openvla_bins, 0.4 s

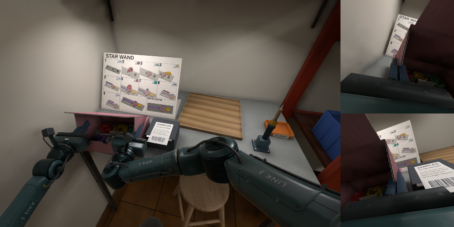R -126 57 611, 17 -59 79, 99 14 -10, 2. L -349 44 632, 10 -61 79, 99 4 -10, 2. Base. Head -6 38. Camera 1327, 0 -79 -61

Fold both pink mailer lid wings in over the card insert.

128 130 129 128 128 128 0 128 130 129 128 128 128 0 128 128 128 128 128
